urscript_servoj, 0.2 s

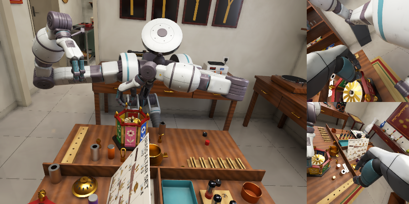R joints 8 80 83 124 108 -103 13, 422 -477 1154, 0 0 -100, 94 34 0, 24, tips 21 35 153, 30 80 155, 6 81 154. L joints 133 12 -80 128 100 -57 13, 337 -229 959, -10 3 -99, 27 96 0, 9, tips 21 -43 154, 30 -74 154, 5 -72 153. Torso joints 268. Base. Camera 1333 -402 1475, -85 29 -44, 28 96 8
servoj([0.1435, 1.4040, 1.4547, 2.1716, 1.8900, -1.7922, 0.2300]) # right
rq_move(203) # right
set_thumb([0.021, 0.035, 0.153]) # right
set_index([0.030, 0.080, 0.155]) # right
set_middle([0.006, 0.081, 0.154]) # right
servoj([2.3193, 0.2181, -1.4018, 2.2275, 1.7400, -1.0030, 0.2203]) # left
rq_move(235) # left
set_thumb([0.021, -0.043, 0.154]) # left
set_index([0.030, -0.074, 0.154]) # left
set_middle([0.005, -0.072, 0.153]) # left
set_torso([0.268])
set_base([0.000, 0.000, 0.0000])

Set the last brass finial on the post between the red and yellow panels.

set_thumb([0.022, 0.035, 0.153]) # right
set_index([0.030, 0.080, 0.154]) # right
servoj([2.3184, 0.2106, -1.4126, 2.2274, 1.7253, -1.0036, 0.2260]) # left
rq_move(255) # left
set_thumb([0.021, -0.050, 0.152]) # left
set_index([0.030, -0.070, 0.153]) # left
set_middle([0.006, -0.070, 0.151]) # left
set_base([0.000, 0.000, -0.0002])
